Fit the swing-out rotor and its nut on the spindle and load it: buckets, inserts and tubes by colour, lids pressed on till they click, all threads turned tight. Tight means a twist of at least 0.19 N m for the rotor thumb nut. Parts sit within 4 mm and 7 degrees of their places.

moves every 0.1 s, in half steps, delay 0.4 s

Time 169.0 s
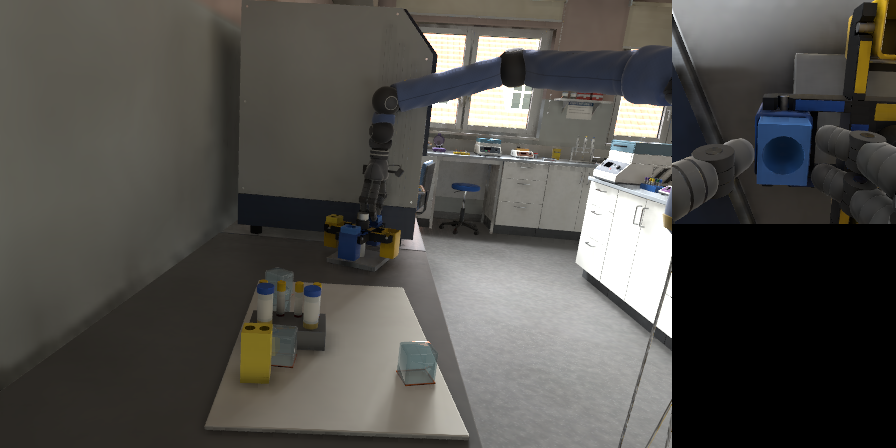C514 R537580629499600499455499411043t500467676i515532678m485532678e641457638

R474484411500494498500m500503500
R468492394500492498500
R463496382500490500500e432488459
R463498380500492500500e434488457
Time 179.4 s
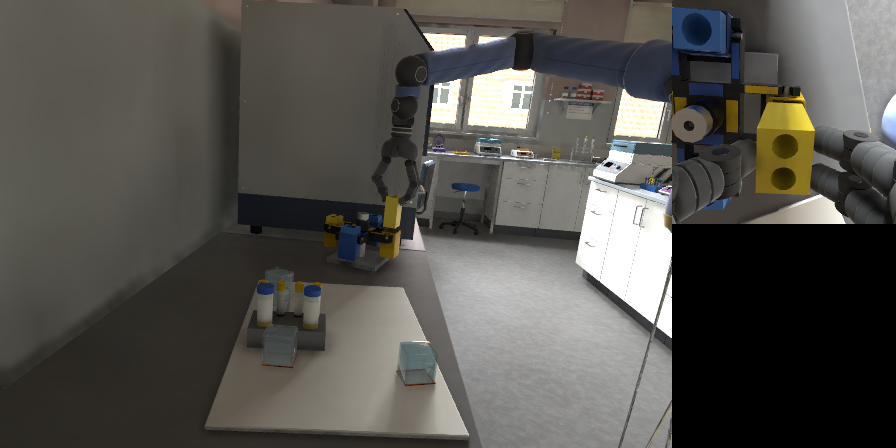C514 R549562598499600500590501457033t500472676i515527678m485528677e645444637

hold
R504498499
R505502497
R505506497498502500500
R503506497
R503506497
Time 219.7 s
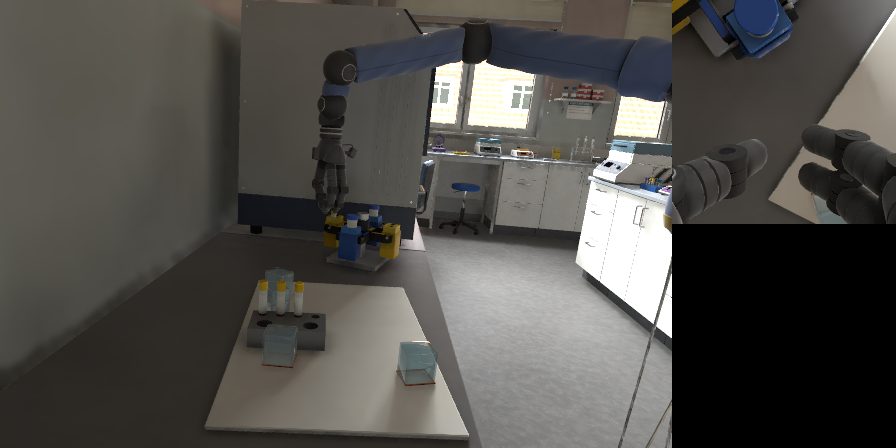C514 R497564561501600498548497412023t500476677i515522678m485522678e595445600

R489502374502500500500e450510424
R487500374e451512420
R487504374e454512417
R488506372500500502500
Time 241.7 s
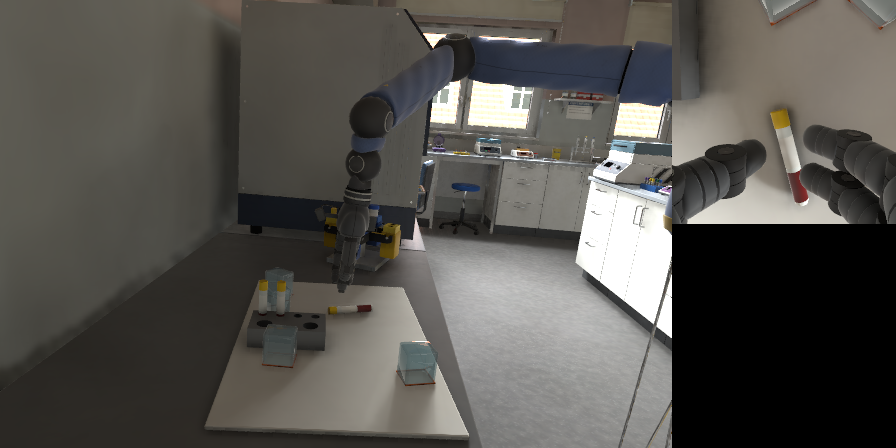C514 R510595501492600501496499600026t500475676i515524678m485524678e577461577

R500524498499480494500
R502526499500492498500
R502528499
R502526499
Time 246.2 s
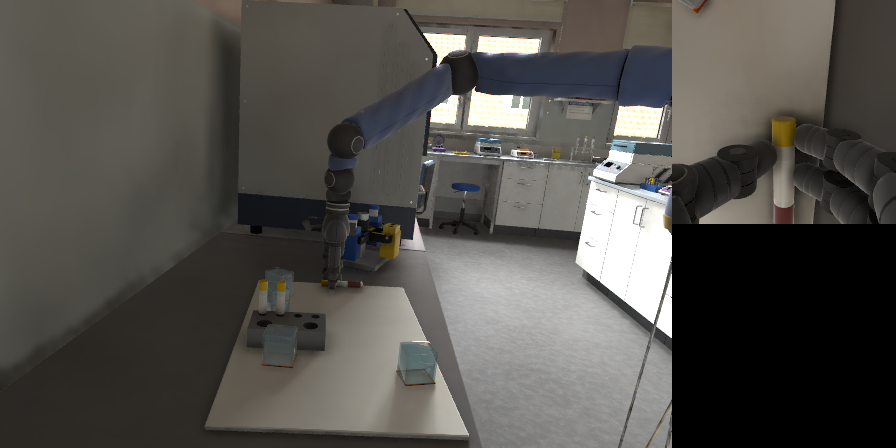C514 R505609544500600500501500600011t500483677i515516678m485517678e587469593

hold
hold
hold
hold
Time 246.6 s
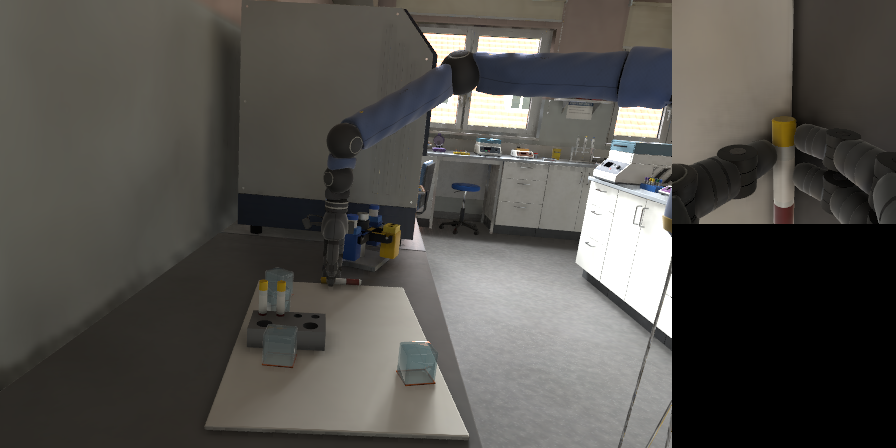C514 R504609548500600500504500600011t500483677i515516678m485517678e588468594

hold
hold
R501496496
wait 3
R503496497t500507497i500494498m500495498
R503498497498500500500t500505498i500496498m500496498
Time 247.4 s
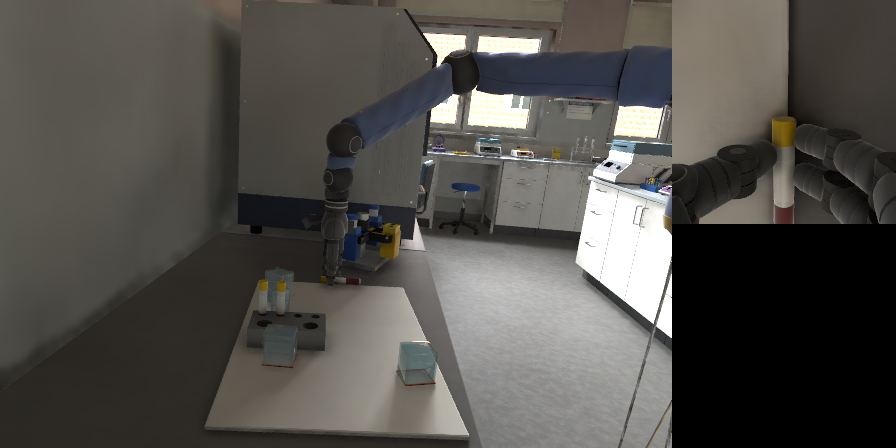C514 R504609548500600501504499600011t500483677i515516678m485517678e587468594

R503500497492500500500t500502499i500499499m500499499
R502500500485498501500t500499500i500501500m500501500
R503500503484496500500t500498500i500502500m500503500
R503500503481496502500t500497500i500503500m500503500
R502502500481496502500
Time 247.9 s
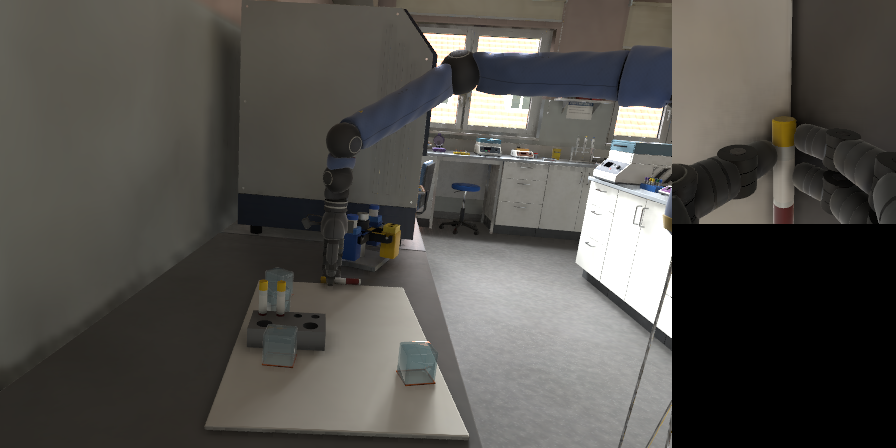C514 R504609548500600499504501600011t500483676i515516678m485517678e587468594

R501500502484498500500m500500501
R502498499490498500500t500499500m500499500
Rm500499500
hold
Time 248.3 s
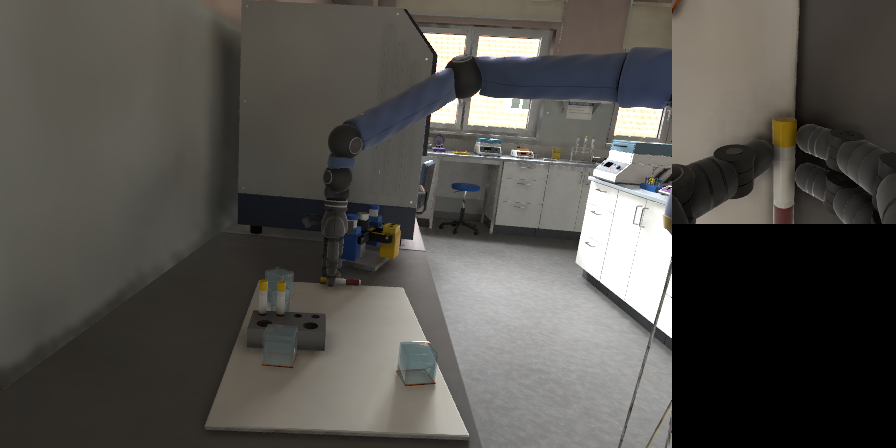C514 R504610548500599485501515599017t500480677i515519678m485520678e593471601

Rt500504500i500496500m500496500
Rt500505500i500495500m500495500
Rt500505500i500495500m500495500
Rt500501499i500499499m500499499
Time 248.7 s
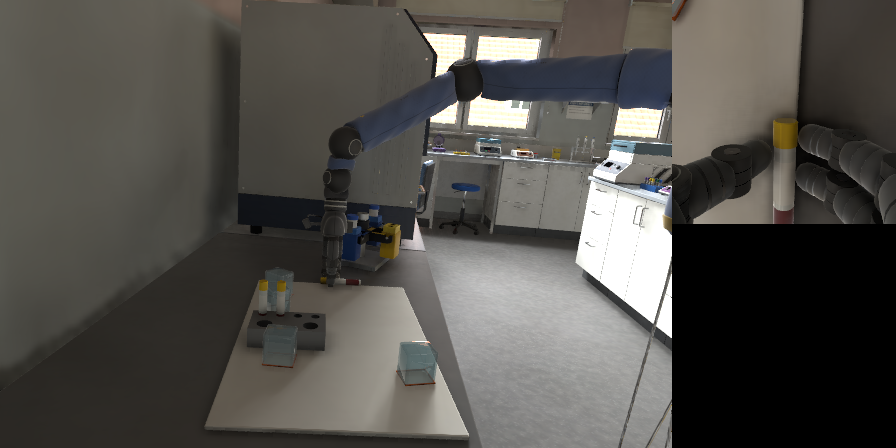C514 R504610548500598481500519598018t500479677i515520678m485520678e594472602

Rt500504498i500497499m500497499
Rt500507497i500495498m500495498
Rt500508497i500494498m500494498
Rt500508497
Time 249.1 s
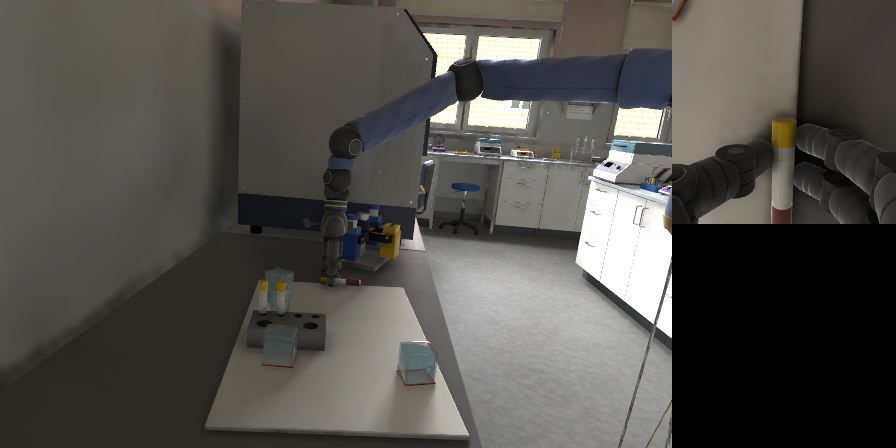C514 R504610548500598480500520598013t500481677i515517679m485517679e594472602

Ri500494498m500494498
hold
hold
R502494499
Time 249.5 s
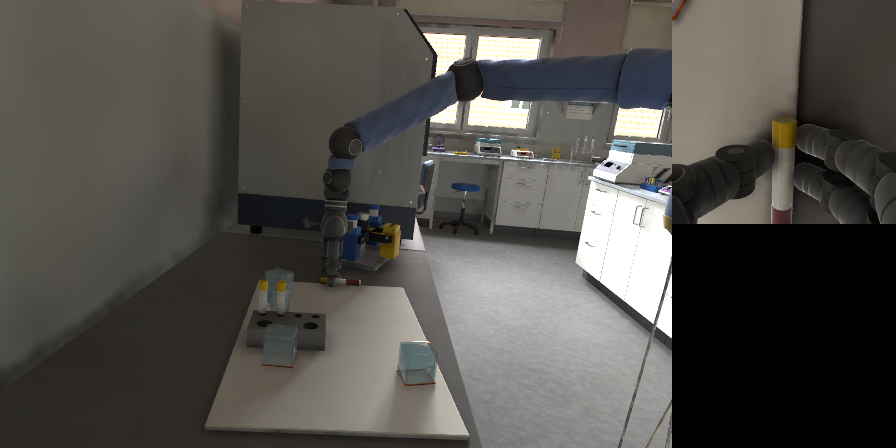C514 R504610548500598481501519598012t500482676i515517678m485517678e594472602

R502490499
R500486498
R500484498
R501482496502504500500
R499480494503506503500
R500478492504508507500
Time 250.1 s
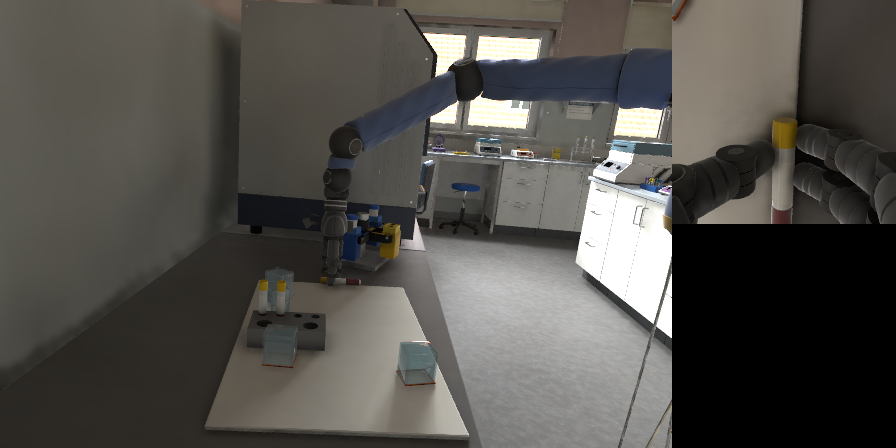C514 R504610549500598481501519598012t500483676i515517678m485517678e594472602

R500476490505512512500
R501478488506514518500
R501478488509516523500
R501478486510518525500
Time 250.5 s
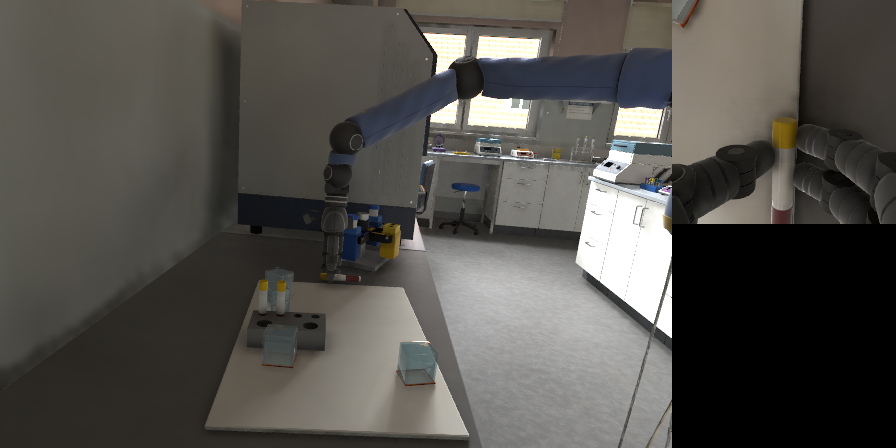C514 R504607548499598482503518598012t500483676i515517678m485517678e595470603

R500476484510520527500
R500478484511520529500
R498478481513520530500
R498480481516522528500
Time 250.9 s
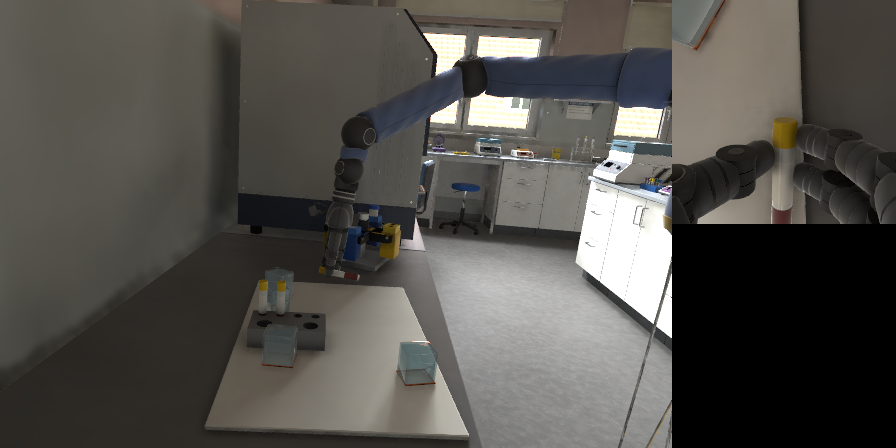C514 R503603547486598488511514598012t500483676i515517678m485517678e599469608

R498480483516522528500e481498483
R498482483516520528500
R498482483516520528500
R500486484516520527500
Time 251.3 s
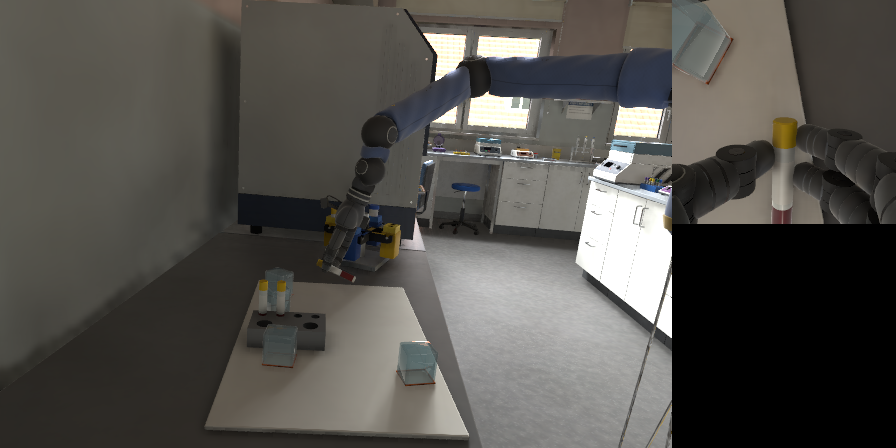C514 R502598543464593500522509597012t500483676i515517678m485517678e602469611

R500486484516516527500
R499486485518514527500
R501488488516510528500
R500490490516506528500
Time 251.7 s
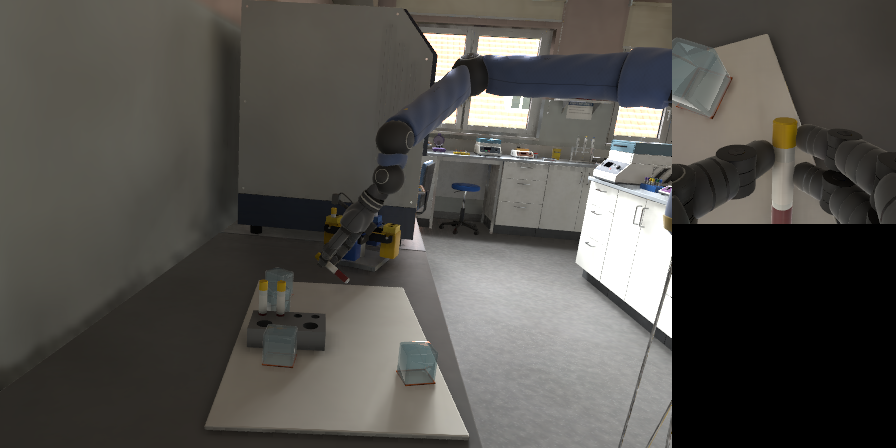C514 R500595541447583517536504593012t500483676i515517678m485517678e598468607

R503492495516504528500
R506494493516502528500
R505498495516502528500
R505498495514502528500
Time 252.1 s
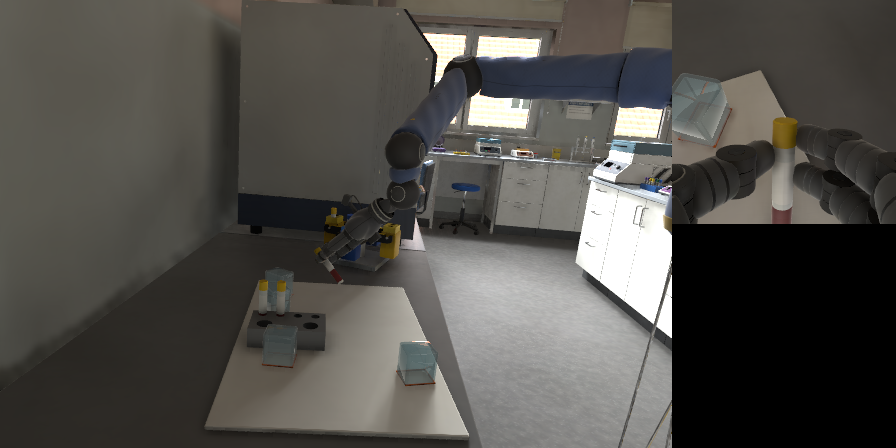C514 R499592538433566533545502589012t500483676i515517678m485517678e590472597

R505500495514500528500
R507502498515500530500
R507504498515502530500
R507508498513502530500
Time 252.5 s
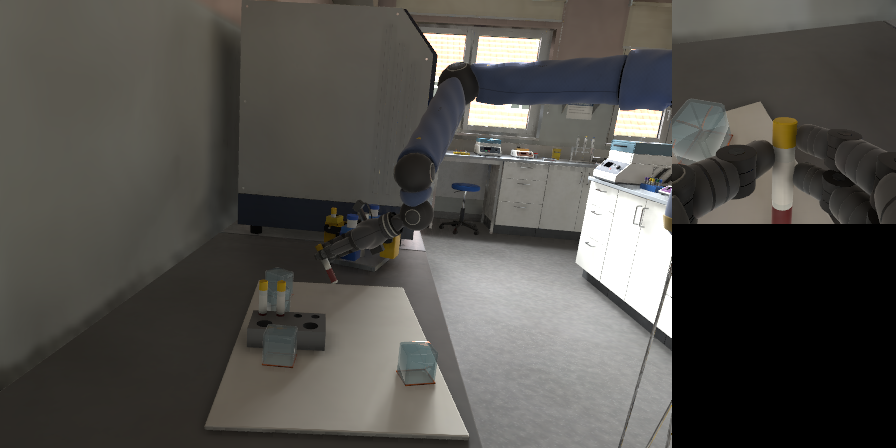C514 R499590538421547540546502589012t500483676i515517678m485517678e586480592

R505508497513500530500
R503504495514500526500
R505506495513500524500
R504504499509500521500
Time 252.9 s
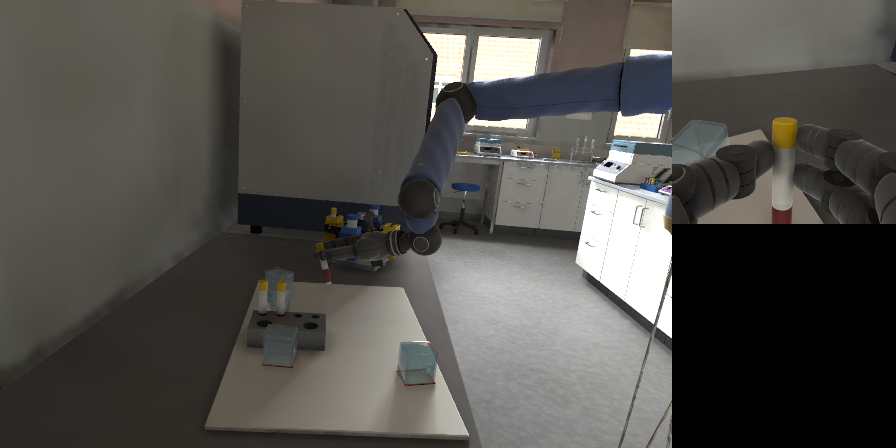C514 R500591538414526544546502589012t500483676i515517678m485517678e588496591

R504504499506500516500
hold
R502498499501500502500
hold
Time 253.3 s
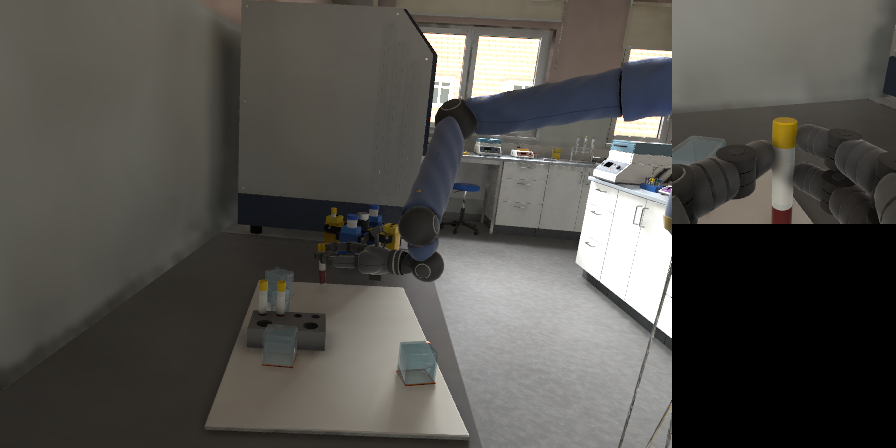C514 R500592537411506545545503589012t500483676i515517678m485517678e586503586

hold
hold
R502500499502500500500
R502502499
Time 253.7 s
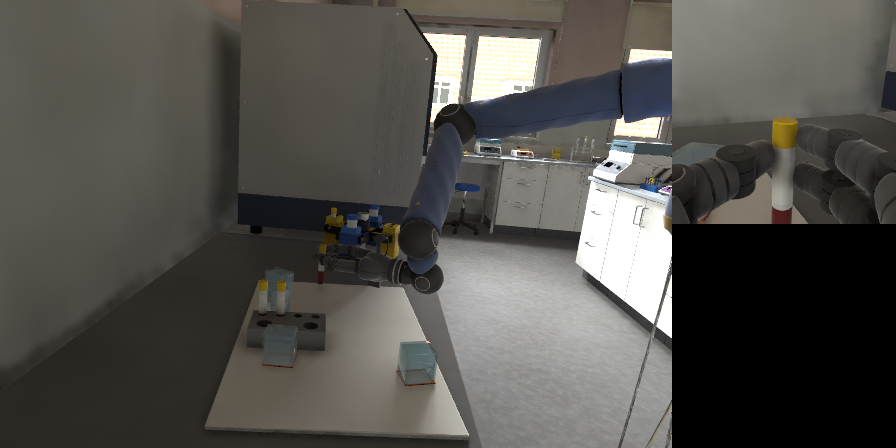C514 R500592537411500545545503589012t500483676i515517678m485517678e586504585

R503504497
R503504497
R503504497
R502502499
R502502499
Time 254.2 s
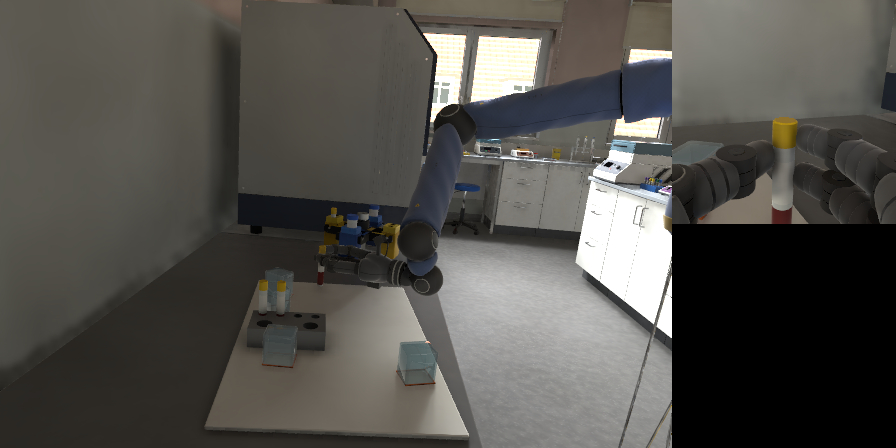C514 R500593538411500545545502589012t500483676i515517678m485517678e586505584

R503504497
R503504497
R502496499
hold
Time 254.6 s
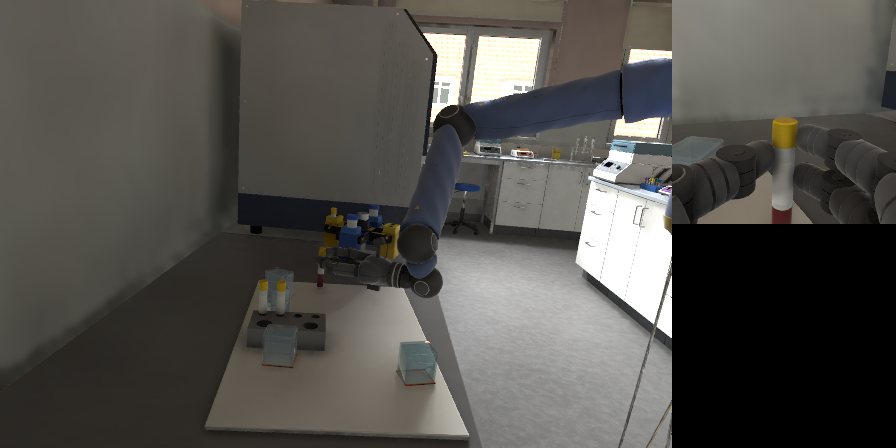C514 R500595538411500545545502589012t500483676i515517678m485517678e585506583

hold
R503496497
hold
hold
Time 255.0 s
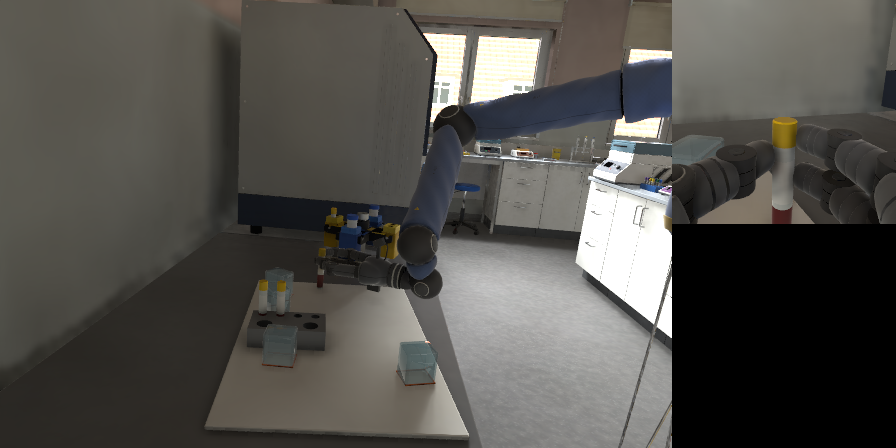C514 R500595538411500545545502589012t500483676i515517678m485517678e585506583

Rt500506498
Rt500502499i500498499m500498499
Rt500499500i500501500m500501500
Rt500498500i500502500m500502500
Rt500497500i500503500m500503500
Rt500496500i500504500m500504500
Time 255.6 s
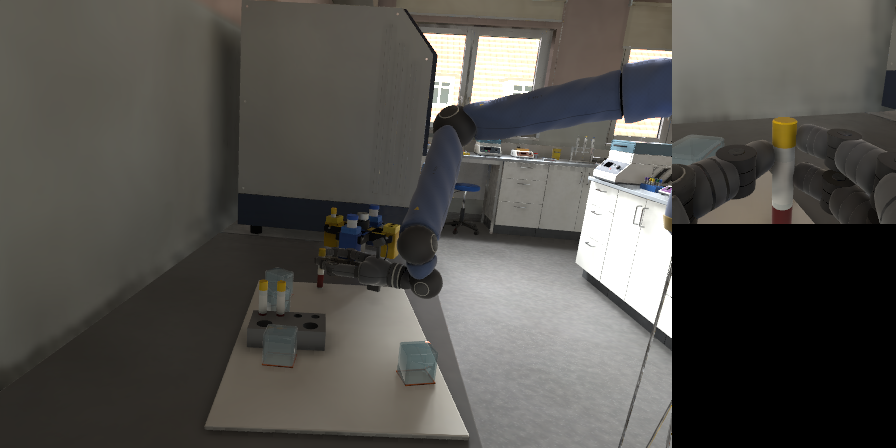C514 R500595538411500545545502589012t500482676i515517678m485517678e585506583

Rt500491500i500509500m500509500
hold
hold
hold
hold
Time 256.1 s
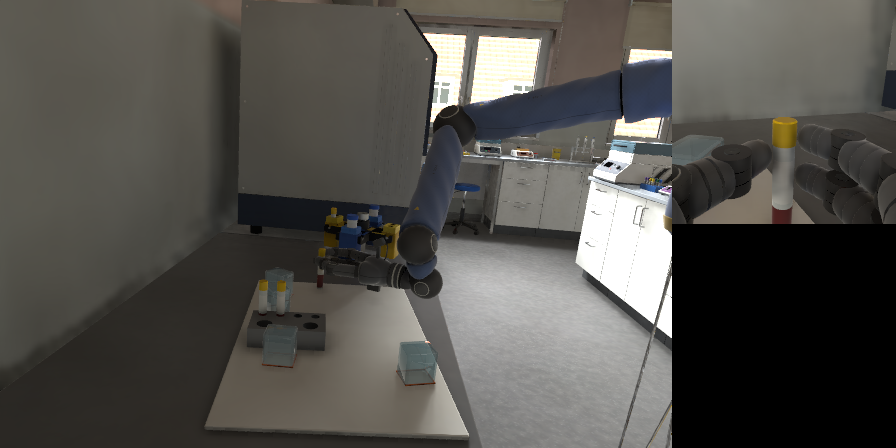C514 R500595538411500545545502589020t500478677i515521678m485521678e585506583

R507494496499500498500
R510490492497500495500
R512486493493500488500
R512482493491500479500
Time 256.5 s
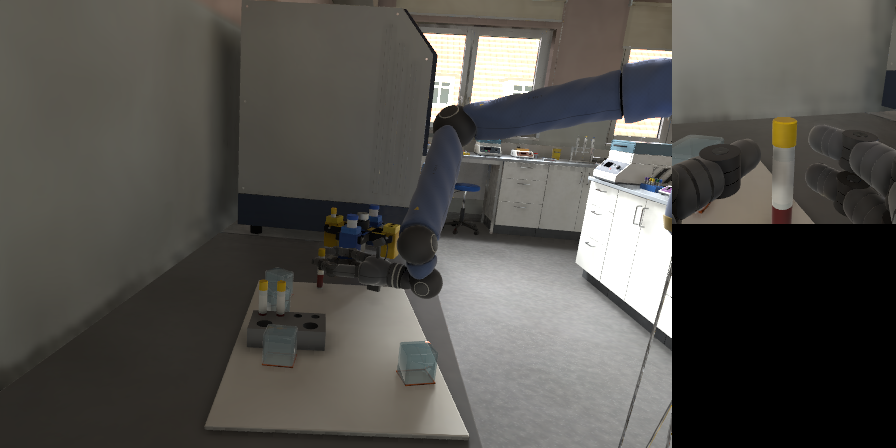C514 R500595538411500545545502589034t500471677i515527678m485528678e585506583

R512476493487500470500
R512470493481500460500
R508466494478500456500
R506466493476498453500
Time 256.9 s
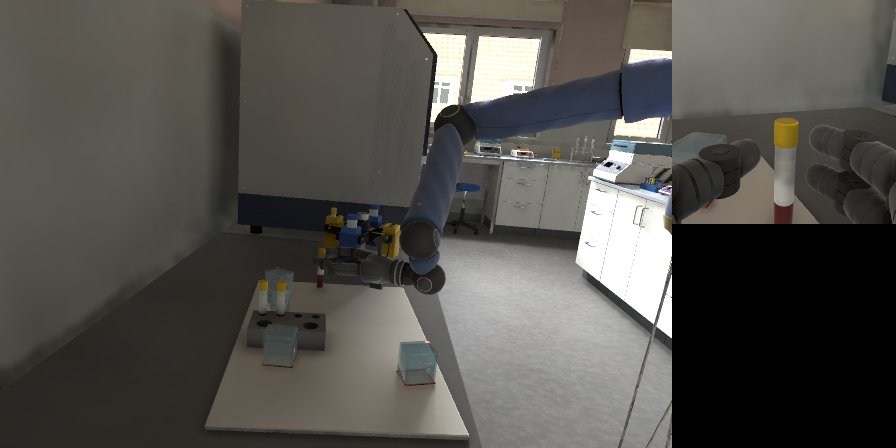C514 R501594537411505545545503589034t500471677i515528678m485528678e587505586

R502466492477498451500
R496460493477500449500
R493464496475502449500
R490466500475504451500
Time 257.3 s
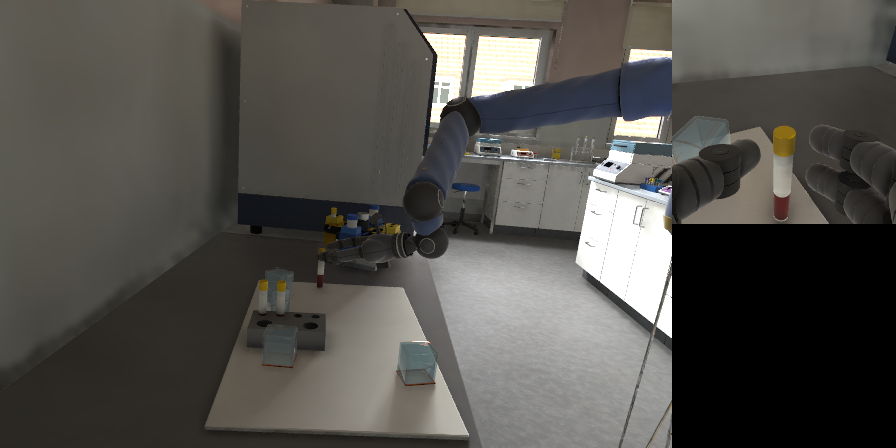C514 R503589536418539542546502589034t500471677i515528678m485528678e593495599

R489468503475508451500e497450503
R487472503473508450500e488432491
R483474504473510450500e482424479
R480476506472510452500t500502500i500497500m500497500e476432470
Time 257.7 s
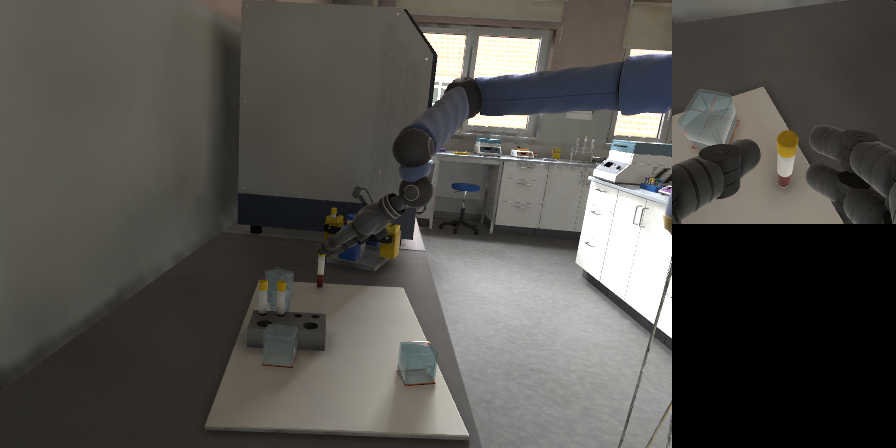C514 R502584536438572532547501588034t500471677i515528678m485528678e595482603

R482480506473508457500t500505500i500494500m500495500e475436465
R488490507476504461500i500495500m500495500e474448461
R486488507480502471500t500502499i500498499m500498499e474462461
R491494504483502475500t500501500i500499500m500498500e477484466
